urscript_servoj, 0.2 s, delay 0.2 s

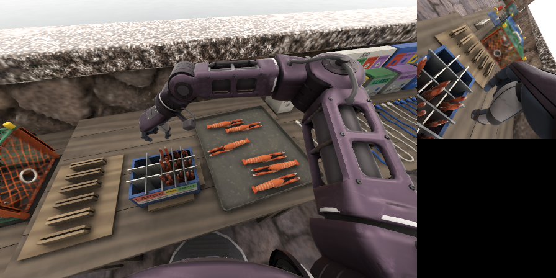R joints 104 16 -94 105 105 -47 -20, 404 141 203, 18 7 -98, -23 97 3, 22, tips 12 15 105, 13 64 105, 5 36 62, -9 34 55, -18 33 50. Torso joints 637. Base. Head -1 50. Camera 128 -3 521, 64 -2 -77, -3 -100 0
servoj([1.8191, 0.2834, -1.6466, 1.8256, 1.8288, -0.8119, -0.3469])
rq_move(184)
set_thumb([0.012, 0.015, 0.105])
set_index([0.013, 0.064, 0.105])
set_middle([0.005, 0.036, 0.062])
set_ring([-0.009, 0.034, 0.055])
set_little([-0.018, 0.033, 0.050])
set_torso([0.637])
set_base([0.000, 0.000, 0.0000])
set_head([-0.0258, 0.8723])

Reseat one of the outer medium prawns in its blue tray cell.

servoj([1.8650, 0.3150, -1.6798, 2.0291, 1.7221, -0.7647, -0.1163])
set_ring([-0.009, 0.033, 0.054])
set_base([0.000, 0.000, 0.0003])
